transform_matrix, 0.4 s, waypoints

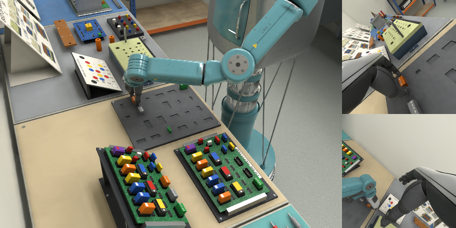R 467 69 392, 0 0 -100, 100 0 0, 96, tips 15 -12 123, 21 106 124, 4 106 125. L 521 53 17, 0 0 -100, -1 100 0, 20, tips 15 -23 125, 15 -72 125, 6 -44 74. Base. Camera 806 944 780, -32 -67 -67, -91 42 1
right matrix: 0.001 1.000 0.000 0.467 1.000 -0.001 0.000 0.069 0.000 0.000 -1.000 0.392; gripper: 0.096; thumb: 0.015 -0.012 0.123; index: 0.021 0.106 0.124; middle: 0.004 0.106 0.125
left matrix: -1.000 -0.006 0.000 0.521 -0.006 1.000 0.001 0.053 0.000 0.001 -1.000 0.017; gripper: 0.020; thumb: 0.015 -0.023 0.125; index: 0.015 -0.072 0.125; middle: 0.006 -0.044 0.074
base: 0.000 0.000 0.000

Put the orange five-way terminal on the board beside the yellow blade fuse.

left gripper: 0.012; thumb: 0.015 -0.028 0.124; index: 0.015 -0.066 0.125; middle: 0.007 -0.044 0.074
